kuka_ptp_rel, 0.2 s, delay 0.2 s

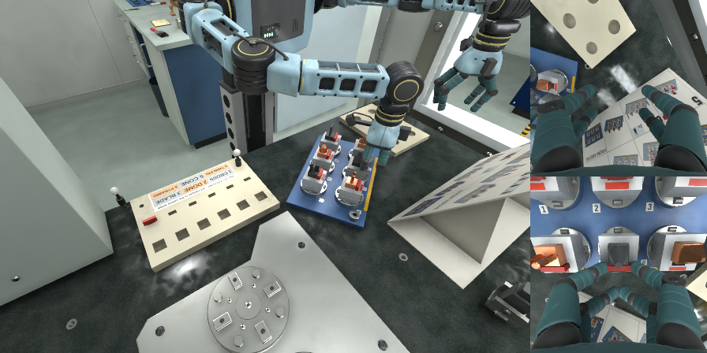R joints 80 7 -85 58 -101 87 110, 559 -22 81, 0 0 -100, -51 86 0, 25, tips 18 -20 130, 19 21 131, -19 5 126, -19 -5 126. L joints 92 27 -82 59 -93 98 81, 600 202 200, 0 0 -100, 66 75 0, 60, tips 19 38 131, 19 -38 131, -19 -38 131, -19 38 131. Torso joints 729. Base. Camera 819 -531 548, -59 39 -71, 57 82 -2

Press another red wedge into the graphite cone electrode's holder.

R: PTP_REL {A1 0.06, A2 0.17, A3 0.03, A4 0.33, A5 0.02, A6 0.09, A7 0.15}
R: GRIP(10.7)
L: PTP_REL {A1 0.00, A2 0.08, A3 0.01, A4 0.13, A5 0.01, A6 0.00, A7 0.05}
L: GRIP(59.4)
